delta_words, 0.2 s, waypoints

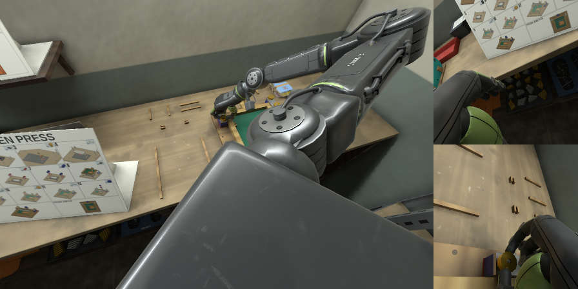R 28 519 462, 0 100 0, -99 0 13, 9, tips 15 30 106, 18 63 108, 7 45 63, -10 43 56, -22 42 50. L -454 410 -202, 1 100 0, 54 0 -84, 96, tips 15 12 123, 21 -106 124, 4 -106 125, -13 -107 122, -28 -104 102. Base. Head -57 57. Camera 1379, 0 84 54, 100 0 0

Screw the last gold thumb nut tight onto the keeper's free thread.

R right 0 tipaway 0 close 9t508522487i505477486m500500500r500499500l501500500 L right 0 B500500500 E500499
